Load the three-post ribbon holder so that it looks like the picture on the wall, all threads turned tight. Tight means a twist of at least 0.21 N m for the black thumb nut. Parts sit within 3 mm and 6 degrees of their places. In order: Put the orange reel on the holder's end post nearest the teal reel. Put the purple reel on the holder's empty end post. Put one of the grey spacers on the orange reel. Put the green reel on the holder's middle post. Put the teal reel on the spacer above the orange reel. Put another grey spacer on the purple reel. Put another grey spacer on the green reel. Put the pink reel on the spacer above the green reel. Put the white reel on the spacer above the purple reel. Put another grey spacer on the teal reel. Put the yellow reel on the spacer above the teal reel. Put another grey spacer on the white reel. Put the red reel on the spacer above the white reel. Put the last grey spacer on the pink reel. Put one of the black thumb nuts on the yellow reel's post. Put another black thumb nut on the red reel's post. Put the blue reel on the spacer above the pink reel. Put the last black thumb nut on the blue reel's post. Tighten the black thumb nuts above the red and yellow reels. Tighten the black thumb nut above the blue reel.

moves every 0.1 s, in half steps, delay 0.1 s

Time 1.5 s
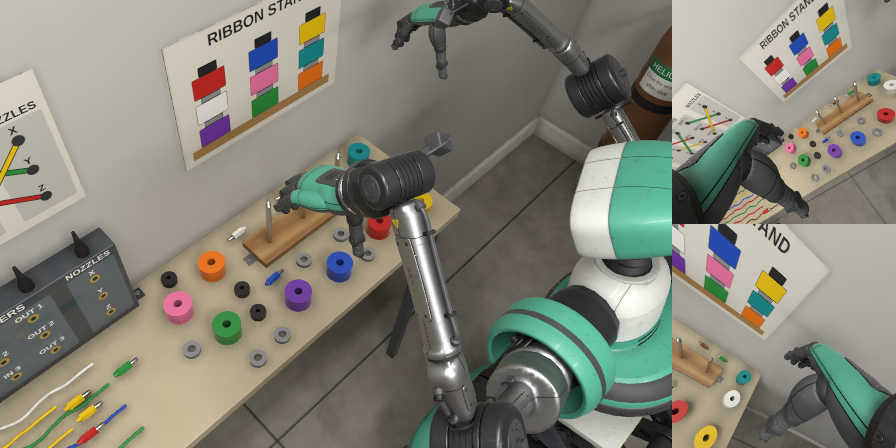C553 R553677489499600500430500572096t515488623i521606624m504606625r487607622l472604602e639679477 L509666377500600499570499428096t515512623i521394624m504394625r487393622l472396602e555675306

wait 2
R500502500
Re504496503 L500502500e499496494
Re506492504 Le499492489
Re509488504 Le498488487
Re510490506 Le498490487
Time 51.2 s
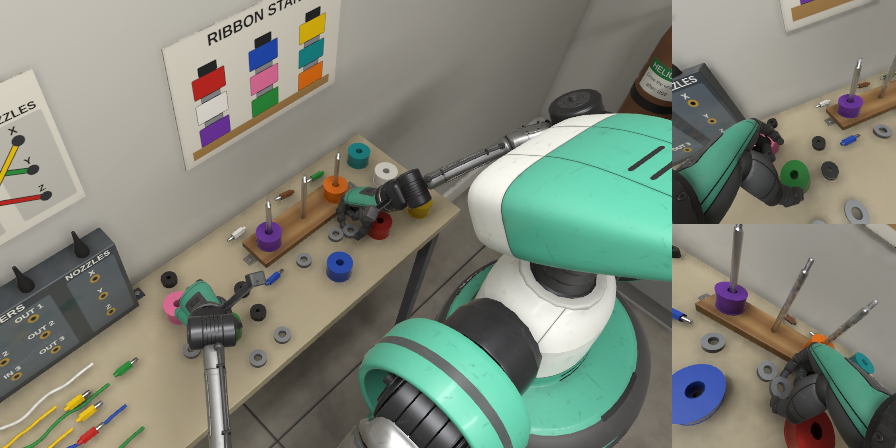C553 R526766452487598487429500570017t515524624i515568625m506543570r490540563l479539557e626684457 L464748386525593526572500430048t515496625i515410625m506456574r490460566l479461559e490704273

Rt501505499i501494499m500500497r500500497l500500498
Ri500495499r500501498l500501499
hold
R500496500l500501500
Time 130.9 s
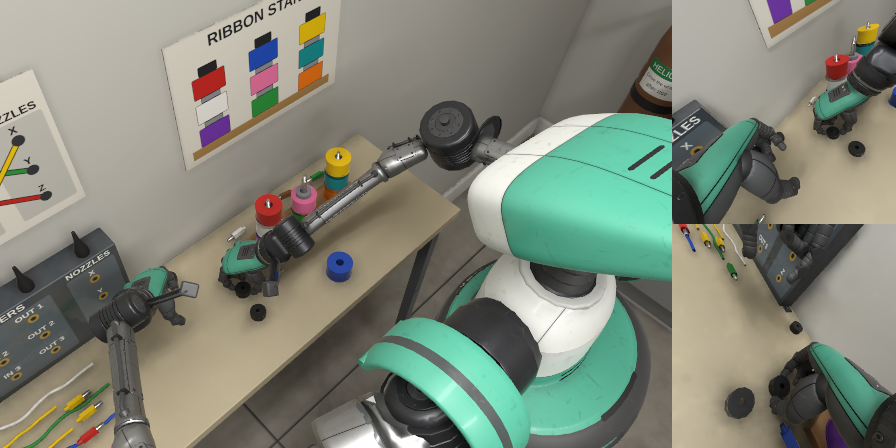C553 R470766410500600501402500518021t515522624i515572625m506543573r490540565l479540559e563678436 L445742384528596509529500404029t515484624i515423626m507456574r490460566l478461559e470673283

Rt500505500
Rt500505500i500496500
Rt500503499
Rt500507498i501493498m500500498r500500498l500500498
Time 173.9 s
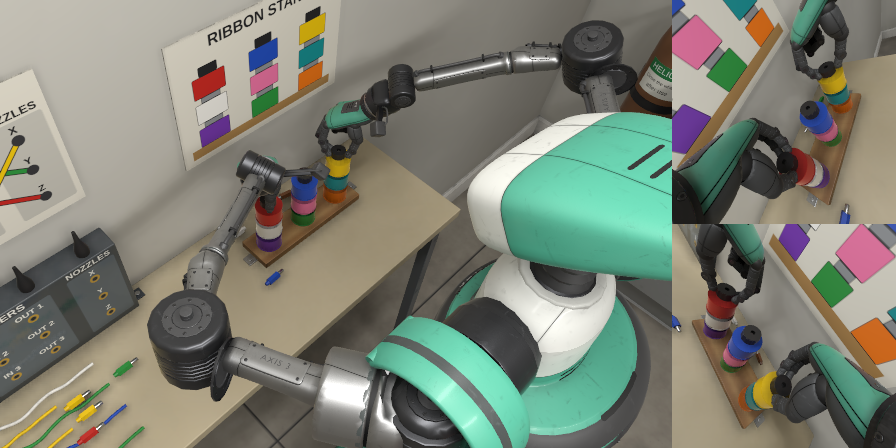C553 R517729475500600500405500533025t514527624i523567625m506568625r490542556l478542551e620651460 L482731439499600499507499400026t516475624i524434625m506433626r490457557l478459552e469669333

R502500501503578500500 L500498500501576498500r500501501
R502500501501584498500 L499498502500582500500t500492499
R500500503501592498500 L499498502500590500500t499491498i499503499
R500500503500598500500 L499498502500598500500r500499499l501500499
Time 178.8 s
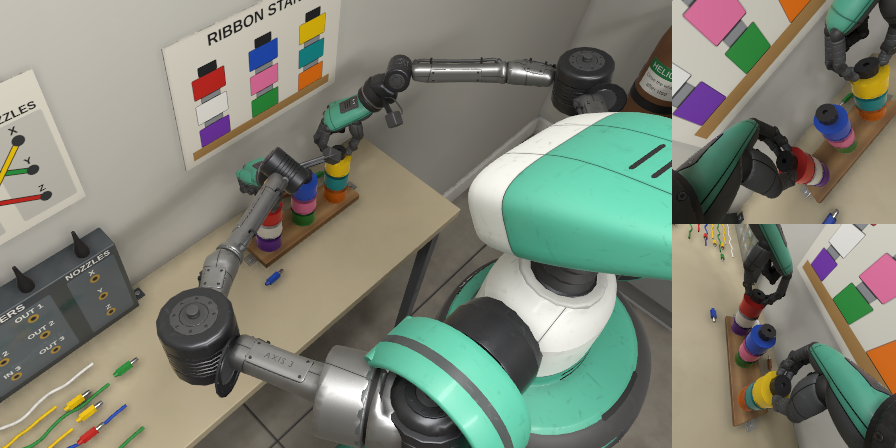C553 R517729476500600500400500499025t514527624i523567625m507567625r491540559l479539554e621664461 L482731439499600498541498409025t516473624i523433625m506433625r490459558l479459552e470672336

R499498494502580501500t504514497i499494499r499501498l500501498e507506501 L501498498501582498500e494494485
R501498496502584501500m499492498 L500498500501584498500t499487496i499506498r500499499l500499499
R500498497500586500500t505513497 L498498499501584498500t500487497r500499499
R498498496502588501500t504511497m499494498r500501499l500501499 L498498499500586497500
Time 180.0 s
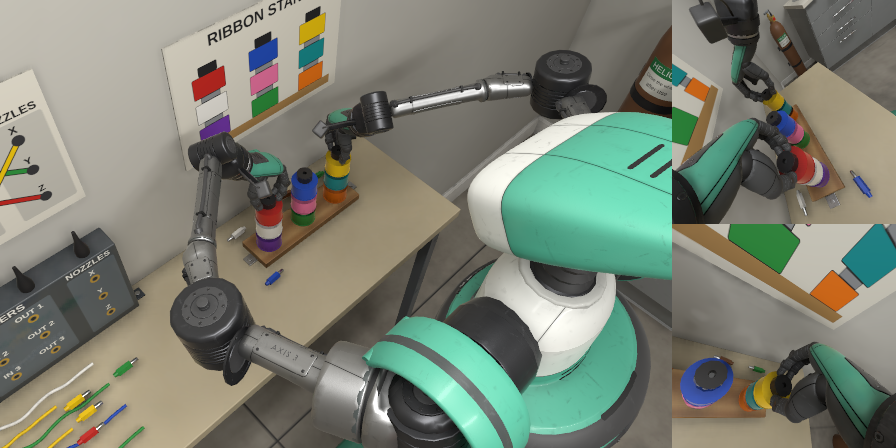C553 R517729475500600500453500588029t516525624i523570625m505569625r490541557l478541552e612667461 L482731439500600498439498421030t514475624i524431625m507431625r490458556l478458550e474676342

R501498498500410500500t500494500i500504500m500506500r500500503l501499502 L503498500501412498500t500505500i500495500m500495500r500501504l501502502
R500498500499412502500m501506500r500499503l501499503 L503500500501414498500m499497500l501502505e488490473
R499500502500414503500m501503500e522488497 L501500498500416500500t501503500r500501507l500501504e498520486
R499498502500418503500r500500505l500499505 L500500500500416500500t501502500l500501502
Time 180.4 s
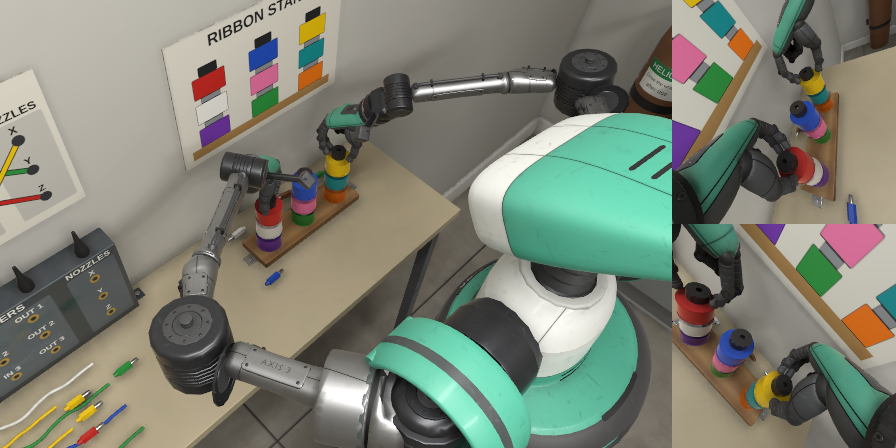C553 R517729475501600500410500543040t515520624i523574625m506575625r490540560l479540554e622665461 L482731439500600498496498400039t514480624i524426625m506426625r490459560l479460554e469671333

R500496503500420503500m500499500r500500505 L499498502502416501500r500500504l500501504
R500500500499418502500 L500500500500418503500
R499500502497412500500r500500502l501500502 L502502501499412502500r500500502l500500504
R499500502498404499500t500502500i500498500m500498500r500500502 L499500502499404502500t500498500m500502500r500500502
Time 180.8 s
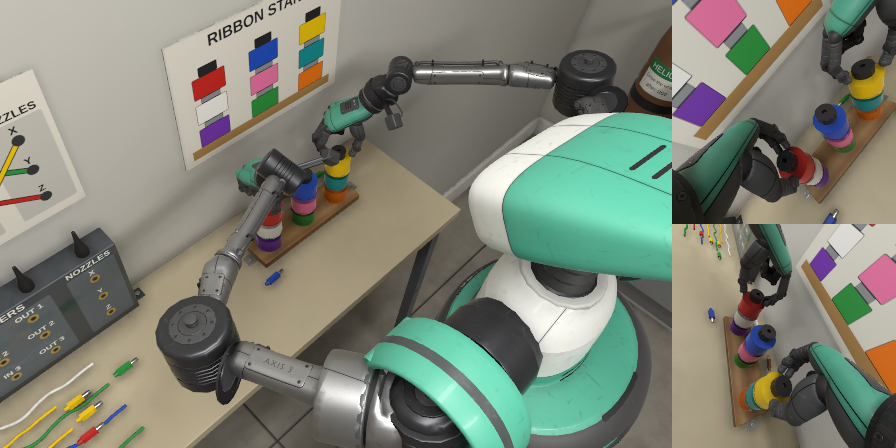C553 R517729475500600501402500479040t515519624i523574625m506575625r490540565l478539559e620667461 L482731439501600499559499419040t515481624i524426625m506426625r490460565l478461559e471675337

R499500502500398500500t500505500i500495500m500495500r500500501 L500502500499398502500t500495500i500503500m500504500e540508576
R500498500499396502500m500495500 L498500499499396502500m500504500
R500498500500394500500t499504500i500495500m500495500 L500500500497394500500t500496500i500503500m500504500
R498498499500398500500t499504500i500496500m500496500 L501500498497398500500t500496500i500503500m500504500
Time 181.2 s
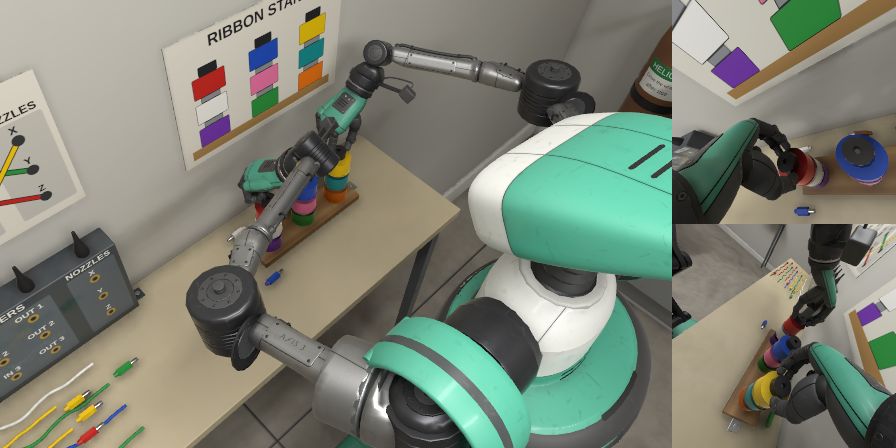C553 R517729475499600500433500425031t516523624i523570625m506570625r490540566l479539559e608671460 L482731439500600500595500469033t515477624i524428625m506430625r490460566l478461560e477677347

R498498499501432498500t500501500i500499500m500499500 L502500497496430502500e548502555
R500498497501470498500t500507498i500497499m500497498r500500499l500501499 Lt500501500i500503501
R501498498t501514496i499494498m500495497r500500497l500500497 L501500498497494500500i500503501m501500500
Rt501517496i499492498m500493498 L501500498t500497500i500499500m500501500
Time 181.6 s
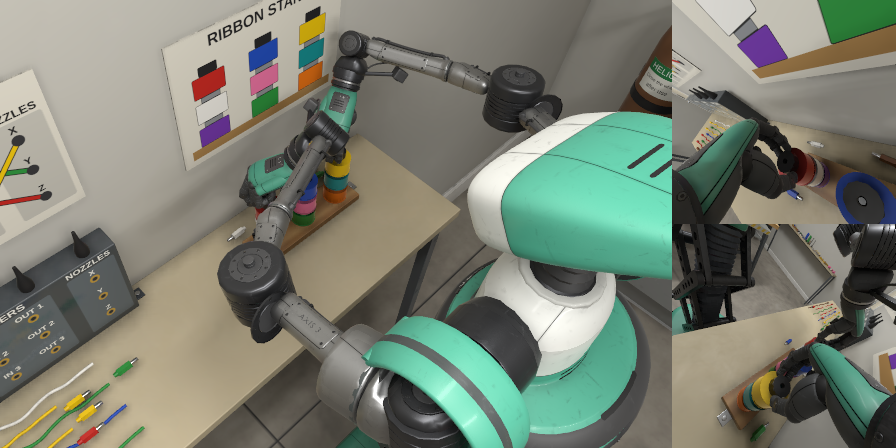C553 R517729475499600500468500405027t516525624i523567625m506567625r490540565l479539559e591672456 L482731439500600499600500509029t515476624i524431625m506432625r490460566l478461560e486678359

Rt501516496i499494498r500500497l501500497 Lt501492499i500500499m500503499r500500498l501500498
R500498500501498498500t501516496i499493498r500500497 L501500498500498500500t501491498i500501499m500504499r500500497
R500498500501500498500m500494498r500500497l501501498 L500500497500500500500t501492498i500503499m500505498l501500497
R500500500500534500500r500500497l500500498e542496515 L498500499500534500500t500492498m500506498r500500497
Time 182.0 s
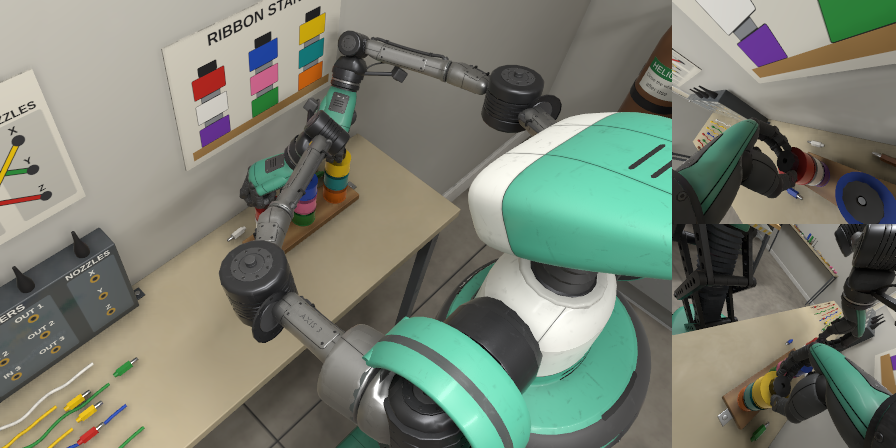C553 R517729475499600501469500405025t516526624i523566625m506566625r490540561l479539555e591672456 L482731439500600499600500509027t515473624i524431625m506432625r490460564l479461558e487678359

R501500498500574500500r500500497l500500498 L498500499500574500500t501490498i499504499r500500497l501500497
R501498498500600500500 L501498498501598498500t500488497m500506498
R501500498500606500500t501515496i499494499r500501498l500501498e612488516 L501498498500604497500t500486496i499505499m500507498r500500497l500500498e443486420
R501500498499602502500 L500498500501604498500t500485496m500508498l500500498
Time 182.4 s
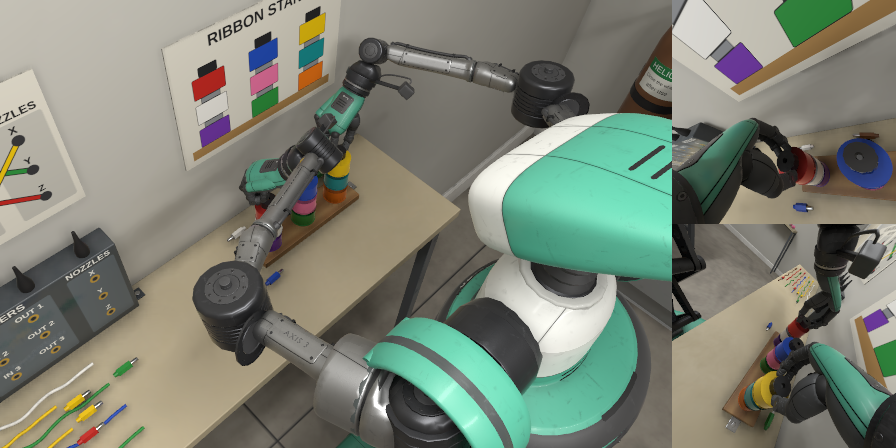C553 R517729475500600501426501433025t515526624i523566625m506566625r491540558l479539553e605671460 L482731439500600498592499460026t516473624i523432625m506433625r491460561l480461555e479678350

R501500498500598503500 L501498498501600498500t500484496i499507499r499500497l500500498
R501500498500592503500t502514497r499501499l500501499 L501498498501592498500m500509497l500499498e473490444
R501500498502586501500t503513497 L503498500501586498500r500499498
R501500498500584500500i500495499r499501499l500501499 L503498500501584498500t499487497i500506499m500507498l500499499
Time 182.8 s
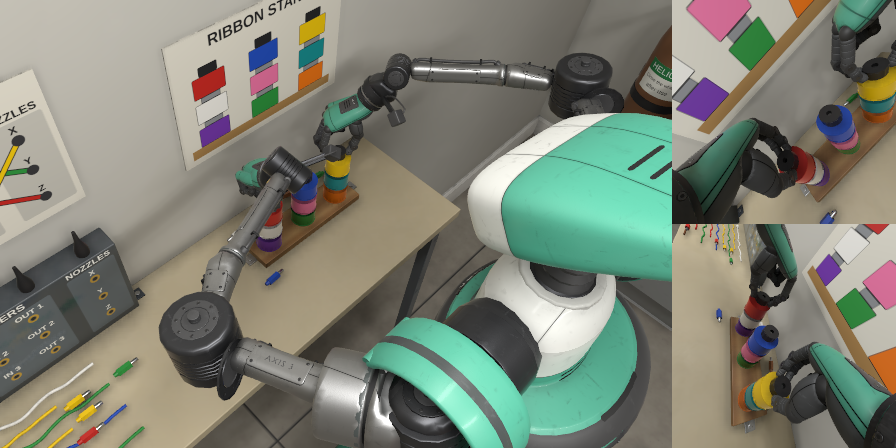C553 R517729475500600501400500493025t514526624i523566625m506567625r490541557l479541551e621667461 L482731439500600498546498411025t516472624i523432625m506433625r490460558l479460552e471675336

R500500497500584500500t503512497m499494498r500502499e508504499 L503498500501584498500t499489497i500505499l500499499e490492480
R500500497500586500500t502511498e498524499 L503498500501586498500t499491498i500503499m500505498r499499499
R501500498502590501500t503510498m500495499 L501498498501588498500t500493498l500499499
R501500498503592500500i499496499 L500498500501590498500t500494498i500502499m500504498r499498499
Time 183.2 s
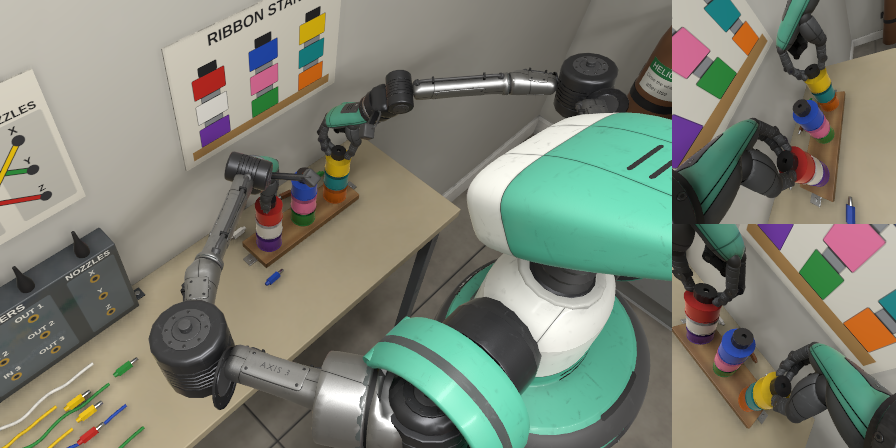C553 R517729475500600500414500550025t514526624i524566625m506567625r490543556l478542551e623667461 L482731439500600498488498401026t514473624i524432625m506433625r490459557l478459551e469674332

R501500498501594498500t503508498 L500498500500594500500m500505498
R500500497501598498500m500495498e424508500 L501498498500600500500t501490498i499503500m500506499r500499500
R501500498501586498500t501504499i500497499m500497499 L503498500501586498500t500494499i499502500m500504499
R501498498503552500500t500501500i500499500m500499500 L503496500501552498500t500499500i500501500m500501500r500501500
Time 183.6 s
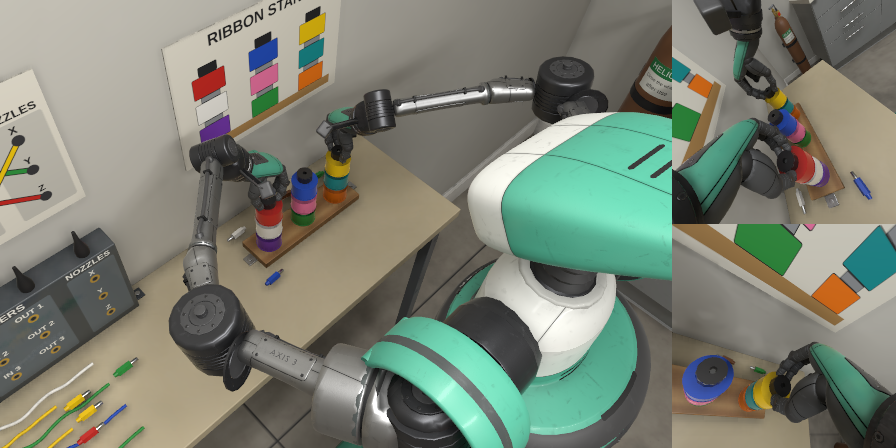C553 R517729475499600500463500593026t516526624i524567625m506567625r490543556l478542551e614670461 L482731439500600498429499429026t515473624i524432625m506433625r490457556l478458551e473677341

R501498498501502498500t500499500i500501500m500501500 L502496497500500500500t500501500i500499500m500499500
R501500498501448498500t500499500i500502500m500502500 L502498497499446502500t500501500i500498500m500497500
R502500497500414500500t500498500i500503500m500503500 L502498497499414502500t500501500i500497500m500497500e463486431
R502498497500404500500t500498500i500503500m500503500 L501498498502406501500t500502500i500497500m500497500
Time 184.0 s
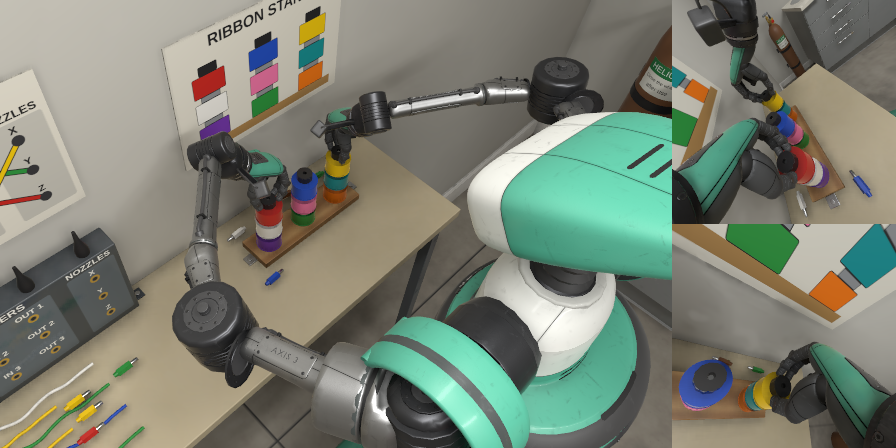C553 R517729475500600501454500589030t515524624i524569625m506569625r490543556l478542551e612670461 L482731439500600498437498422030t514476624i524431625m506431625r490458556l478458551e474678342

R501498498499406502500t500495500i500505500m500505500r500499502l500499501 L500498500502408501500t500505500i500496500m500496500r500501502l500501501
R499500502499410502500m500505500r500499504l500498505e538486499 L503500500502410501500m500496500r500501506l501502505e488492470
R500500503499412502500m500503500r500497505l500499504 L502500501500412500500r500501505l500501504e500522487
R500498503499414502500r500498506l501498504 L500500500501414498500i500499500l500500504
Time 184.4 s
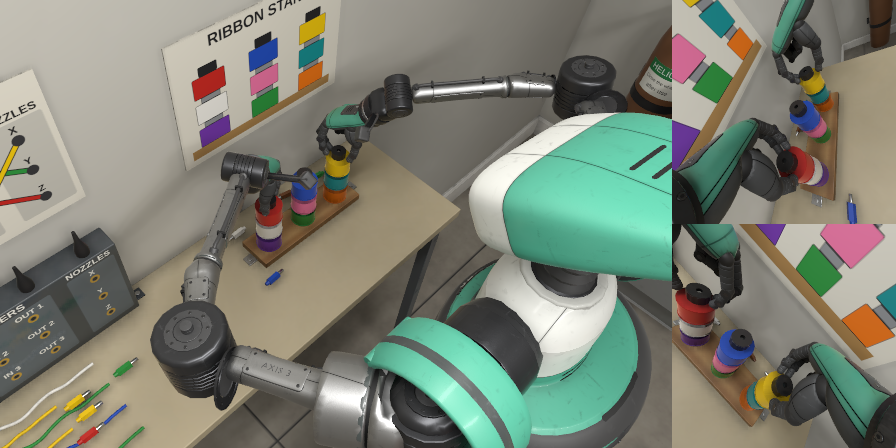C553 R517729475500600500410500543040t515520624i524574625m506575625r490542559l478540554e623668461 L483731438500600498497498400039t514480624i524426625m506426625r490459560l478460554e469674332

R500498503500414503500m500499500r500500504l501499504 L500500500502414501500r500500502l501501504
R499498502500414503500r500501503l501500504 L500500500500414503500r500500502l501501504
R499498502499410502500r500500502 L502500501499410502500r500500502
R499498502498406499500t500503500i500497500m500497500r500499502l500500502e443520499 L499500502499406502500t501497500i500502500m500503500r500500503
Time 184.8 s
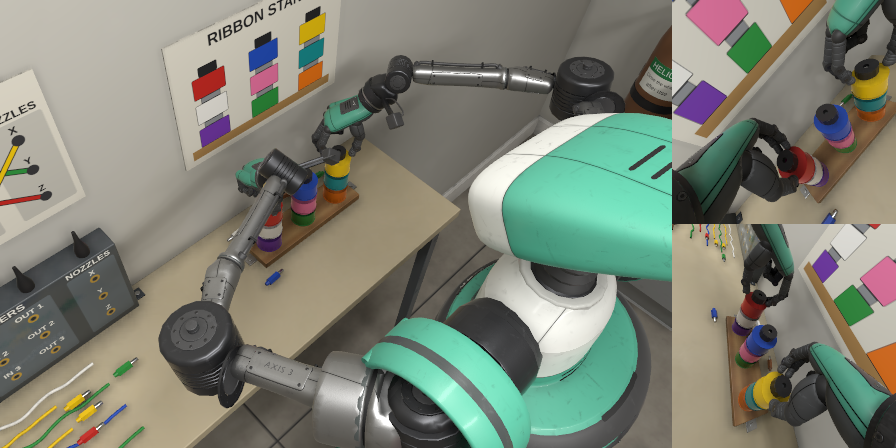C553 R517729475500600501401500484040t515519624i524574625m506574625r490541564l479539558e622669461 L482731438500600499554499416040t514480624i524426625m506425625r490459563l479461558e471678335

R499498502500400500500t500505500i500495500m500495500 L499500502499400502500t501495500i500504500m500505500l500500501
R497500500500396500500i500495500m500495500r500500501 L500500500499396502500t500495500i500504500m500505500e549504581
R498500499500396500500t500504500i500495500m500495500 L501500498497394500500t500495500i500504500m500505500
R500498500500402500500t500504500e383496475 L500500500497402500500i500504500m500504500
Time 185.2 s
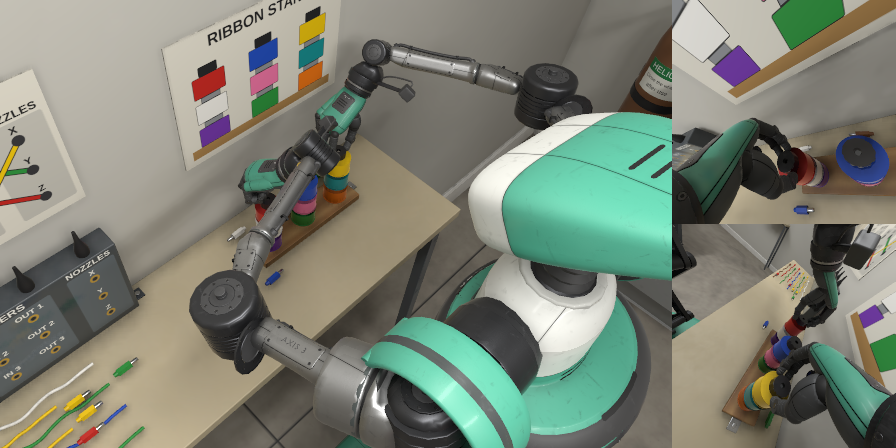C553 R517729475499600501435500424031t515523624i524569625m506569625r490540566l479539560e607673460 L482731439501600500596499471031t515476624i524430625m506430625r490460566l478461560e478680348

R501498498498434499500t500502500i499499500m500499500l500500499 L501500498497434500500t500498499i500499500m500501499
R498498499501476498500t500507498i499497499m500497498r500500498l500500498 L502500497498476503500t501492498i500502499m500503498r500500499l501500498
R501500498502532497500t500514496i499494498m500494497r500500497l501500497 L502500497499532502500t502486496i499505498m500506497r500500497
R503500500501576498500t500515496r500500497 L500500497498576499500i499505499l501500497
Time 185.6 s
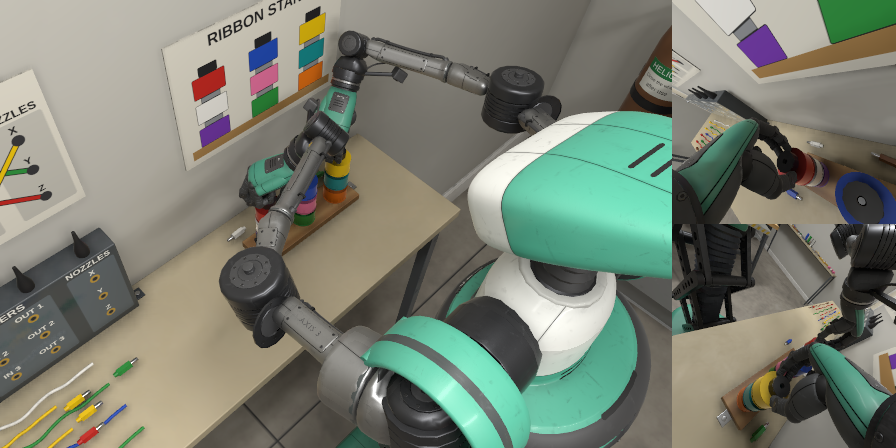C553 R517729475499600500466500406027t516525624i523567625m506566625r490540565l478539559e591672456 L482731439500600499600500506027t515474624i524432625m506432625r490460565l479461559e487681358

R501498498500600500500t501516496i499493498m500494498r500500497l501501497e616494524 L500498497498600499500t501490498i500503500r500500497e438488424
R501498498500606500500t503516496m500493498r500500497 L500498497500606500500t500488497i500504499r500500497l501500497
R501498498500606500500i499493498r500500497l500500498 L501498498501604498500t499487497i499506499m499507498
R500498497500602503500r500500497l500500498 L501498498501602498500t499486496r500500497l500500498
